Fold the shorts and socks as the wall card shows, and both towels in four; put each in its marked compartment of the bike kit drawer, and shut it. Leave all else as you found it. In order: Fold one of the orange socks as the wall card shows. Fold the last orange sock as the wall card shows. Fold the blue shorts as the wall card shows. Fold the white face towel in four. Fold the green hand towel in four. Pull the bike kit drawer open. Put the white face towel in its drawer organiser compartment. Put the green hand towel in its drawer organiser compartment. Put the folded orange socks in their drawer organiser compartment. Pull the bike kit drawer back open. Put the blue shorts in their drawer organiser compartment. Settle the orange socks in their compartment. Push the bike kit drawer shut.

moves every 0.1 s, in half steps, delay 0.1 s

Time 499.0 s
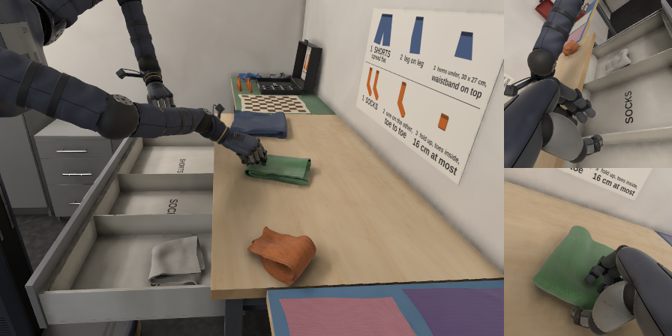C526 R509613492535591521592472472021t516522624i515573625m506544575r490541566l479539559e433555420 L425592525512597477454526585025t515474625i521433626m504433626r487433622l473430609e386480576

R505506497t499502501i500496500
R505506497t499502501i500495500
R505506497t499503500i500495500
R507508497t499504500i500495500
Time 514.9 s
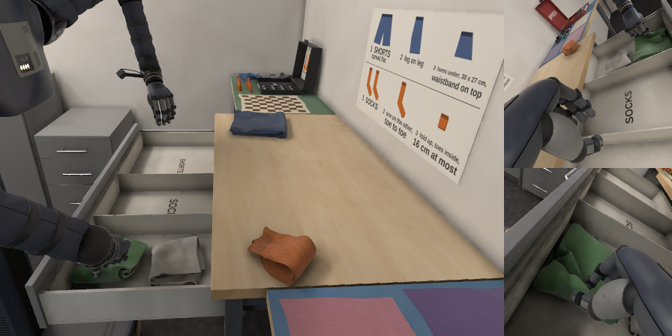C526 R421640398480597511495488599000t525539624i516556625m507545563r490543556l478542551e401538329 L425592525512597477454526585025t515474625i521433626m504433626r487433622l473430609e386480576

R501464504518494504500
R501466504517494506500
R503466507517494506500
R502466511517494506500
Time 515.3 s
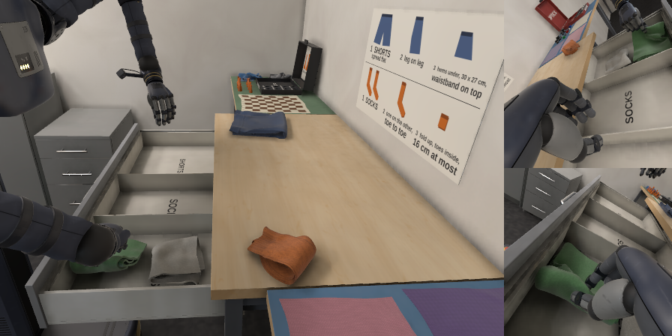C526 R421633400477595522491476597000t525539624i516556625m507545563r490543556l478542551e399537328 L425592525512597477454526585025t515474625i521433626m504433626r487433622l473430609e386480576

R500468510519494506500
R500468512519494506500
R501468515520494504500
R501472515518494504500
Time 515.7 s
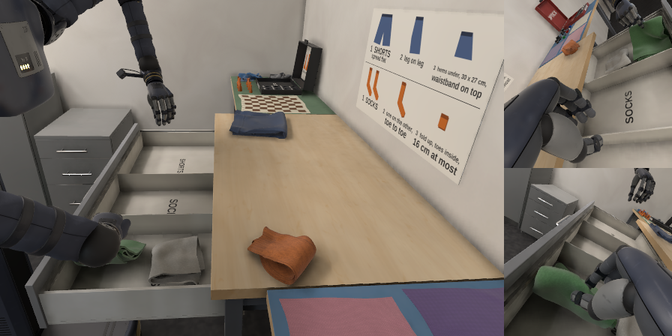C526 R421625402472590533488462592000t525540624i516556625m507545563r490543556l478542551e399537328 L425592525512597477454526585025t515474625i521433626m504433626r487433622l473430609e386480576

R499476514513496505500
R500482510511496504500
R500488508510496502500
hold
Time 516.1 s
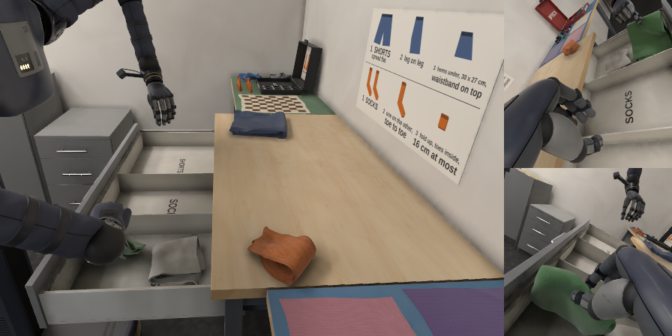C526 R421619406468585543486451586000t525540624i516557625m507545563r490543556l478542551e400539328 L425592525512597477454526585025t515474625i521433626m504433626r487433622l473430609e386480576

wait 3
R500498500
R498500498
R500504492500502500500
R499510485
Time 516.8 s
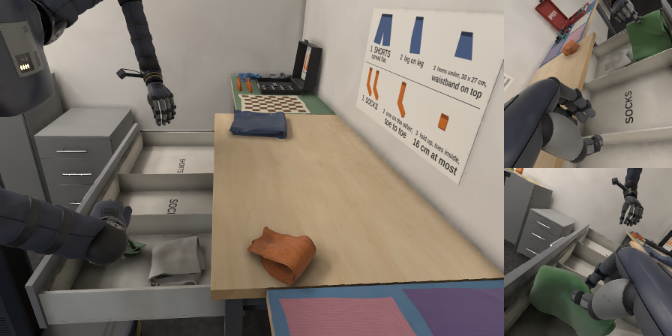C526 R421619406468584544485450585000t525540624i516557625m507545563r490543556l478542551e400539328 L425592525512597477454526585025t515474625i521433626m504433626r487433622l473430609e386480576

R500514480498504500500
R501516476
R499518475498504500500
R499520477498504500500
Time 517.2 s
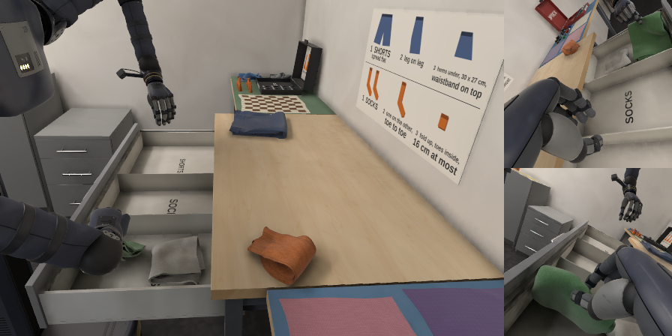C526 R421622402469584544488451586000t525540624i516557625m507545563r490543556l478542551e399539328 L425592525512597477454526585025t515474625i521433626m504433626r487433622l473430609e386480576

R498522479496504499500
R500522482496504499500
R499520484496504497500
R499518487496504497500
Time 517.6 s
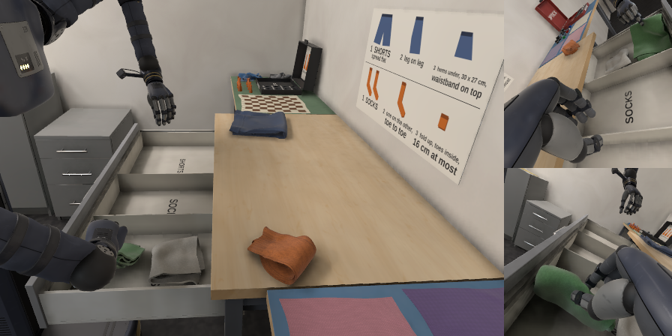C526 R421627397471586543490453588000t525540624i516557625m507545563r490543556l478542551e397540328 L425592525512597477454526585025t515474625i521433626m504433626r487433622l473430609e386480576

R500514490
R499508494498502500500
hold
R500502500
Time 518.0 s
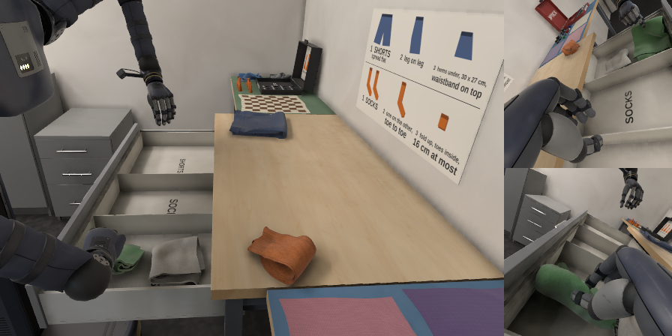C526 R421630395473587542492455589000t525540624i516557625m507545563r490543556l478542551e397541328 L425592525512597477454526585025t515474625i521433626m504433626r487433622l473430609e386480576

hold
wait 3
Rt493521490i504477489m500499502r500499501l500500501
Rt491502498i501496497m500498504r500500503l500500503
Rt490482501i499515500m500499509r500497508l500499505
